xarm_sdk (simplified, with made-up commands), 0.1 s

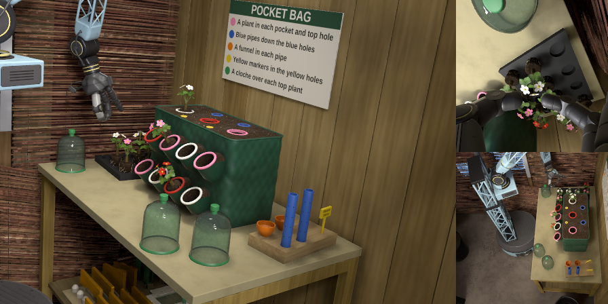R 565 -15 196, 16 -30 -94, 88 48 0, 26, tips 0 -26 158, 30 122 159, 0 24 160, -30 122 159. Camera -952 -1412 682, 84 47 -27, 52 -85 11
arm.set_servo_cartesian([565.2, -14.7, 196.2, -179.8, 20.2, 118.6])
arm.set_gripper_position(146)
arm.move_thumb(0.0, -25.8, 158.1)
arm.move_index(30.3, 122.4, 159.1)
arm.move_middle(0.0, 23.7, 160.4)
arm.move_ring(-30.3, 122.3, 159.2)

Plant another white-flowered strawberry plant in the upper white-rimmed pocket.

arm.set_servo_cartesian([566.6, -7.8, 193.7, -179.9, 20.0, 118.0])
arm.set_gripper_position(149)
arm.move_thumb(0.0, -26.5, 158.4)
arm.move_index(30.3, 125.3, 156.2)
arm.move_middle(0.0, 23.3, 160.3)
arm.move_ring(-30.3, 125.6, 155.9)
